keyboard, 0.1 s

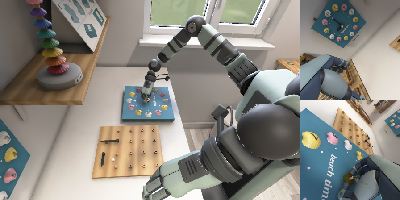R 28 638 695, 1 100 -5, -42 -5 -91, 9, tips 14 24 90, 14 55 92, 5 36 57, -8 34 52. L 66 338 124, 0 100 0, 98 0 19, 81, tips 13 10 103, 18 -89 104, 3 -89 105, -11 -90 102. Base. Camera 672, 4 67 74, 100 -7 0

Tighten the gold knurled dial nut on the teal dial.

R> w1 e11 l1 x9 ring 0 0 -1
